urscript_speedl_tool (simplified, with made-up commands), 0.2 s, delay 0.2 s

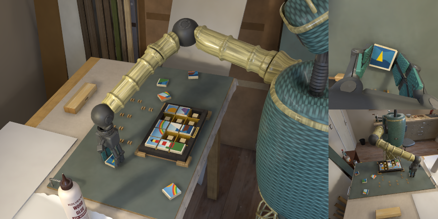R -300 1114 1071, 0 100 0, -85 0 53, 60. Base. Camera 2073, -5 63 77, 100 8 0

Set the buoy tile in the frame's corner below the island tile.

speedl(in_tool([0.000, 0.000, 0.000, 0.00, 0.00, 0.00]), a=5)
rq_move(151)
set_base([0.000, 0.000, 0.00])
